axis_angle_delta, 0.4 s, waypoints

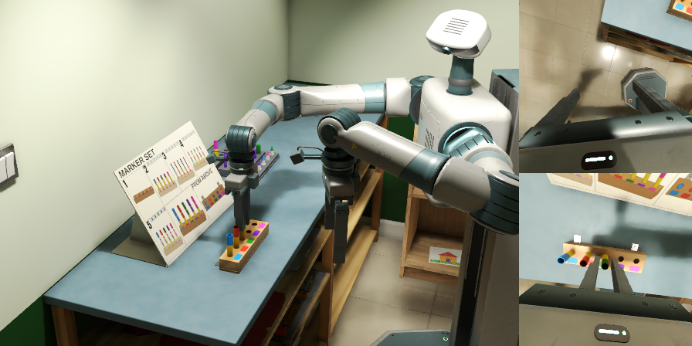R 639 33 889, 0 0 -100, -40 -92 0, 28. L 446 453 1082, 0 0 -100, 0 -100 0, 128. Base. Camera 655 1699 1836, -3 -90 -43, -100 4 0

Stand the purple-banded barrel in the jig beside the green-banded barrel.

right position: 0.2 -1.4 5.6; rotation: 0.64 -0.76 -0.09 0.5
left position: 0.0 0.0 0.0; rotation: 0.54 -0.84 0.04 0.1
